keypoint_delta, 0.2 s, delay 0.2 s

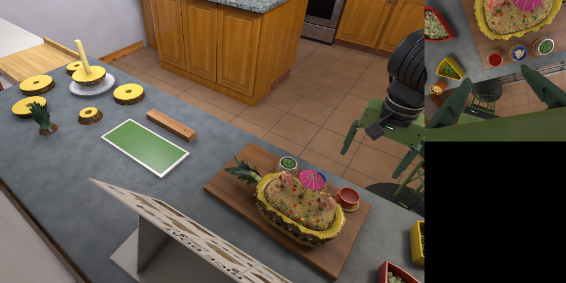R 363 457 418, -1 100 -1, -77 0 64, 104. Base. Camera 650, 0 69 73, 100 1 0

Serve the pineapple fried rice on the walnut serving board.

R500494499500500501500501501 B500500500
